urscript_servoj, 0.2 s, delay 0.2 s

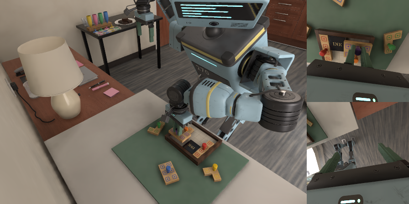R joints 31 131 36 122 142 -92 46, 325 -284 337, 0 0 -100, 0 -100 0, 110. L joints 136 41 -105 115 -82 80 -105, 458 167 88, 0 0 -100, 4 -100 0, 17. Torso joints 350. Base. Camera 833 611 714, -40 -67 -63, -84 54 -5
servoj([0.5370, 2.2807, 0.6253, 2.1216, 2.4739, -1.6040, 0.8069]) # right
rq_move(0) # right
servoj([2.3748, 0.7099, -1.8381, 2.0152, -1.4342, 1.4047, -1.8370]) # left
rq_move(217) # left
set_torso([0.350])
set_base([0.000, 0.000, 0.0000])

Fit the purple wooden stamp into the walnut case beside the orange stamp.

servoj([2.3577, 0.7093, -1.8460, 2.0170, -1.4554, 1.3922, -1.8324]) # left
rq_move(254) # left
set_base([0.000, 0.000, 0.0001])
